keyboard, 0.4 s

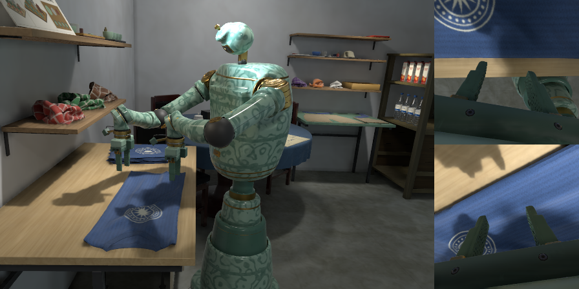R -366 458 1297, 1 100 -1, 21 1 98, 56. L -143 459 1221, 0 100 -1, 19 1 98, 56. Base. Camera 1397, 1 26 97, 100 -5 0

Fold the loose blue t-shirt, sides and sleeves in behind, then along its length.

R> a3 f47 s38 q11 L> a4 f48 w35 q11
